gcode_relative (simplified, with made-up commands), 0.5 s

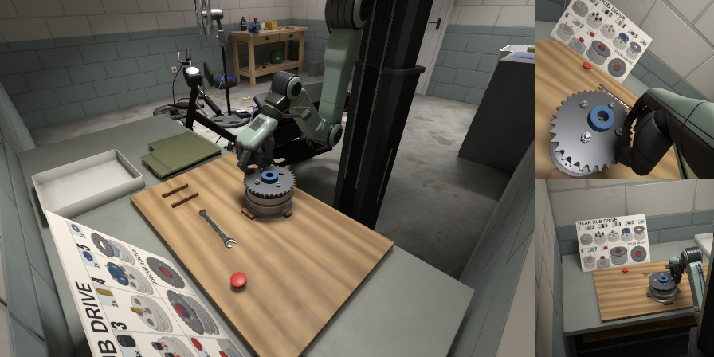R 469 187 110, 5 2 -100, 95 31 6, 6, tips 21 39 127, 24 76 130, 8 53 89, -13 48 79. Base. Camera 668 816 534, -29 -77 -56, -93 36 -2

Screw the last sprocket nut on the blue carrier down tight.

G91 G1 X-1.6 Y0.4 Z0.2 A0.0 B-0.1 C17.9 S10.1
M100 (thumb) -8.3 3.2 -0.4
M100 (base) -0.2 0.0 0.1
